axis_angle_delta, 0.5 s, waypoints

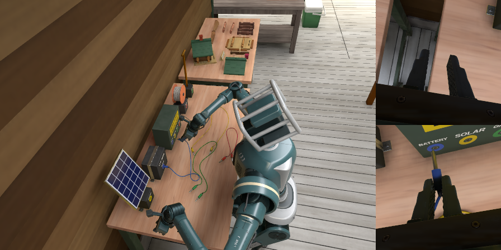R 502 -245 89, 55 1 -83, 1 -100 0, 12. L 464 325 110, 53 0 -85, -1 -100 -1, 27. Base. Camera 77 821 1298, 24 -68 -69, -96 -25 -9

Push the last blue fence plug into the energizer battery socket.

right position: 0.8 -0.1 -2.5; rotation: 0.50 0.56 0.66 0.6; gripper: 0.0
base: 0.0 0.0 0.0
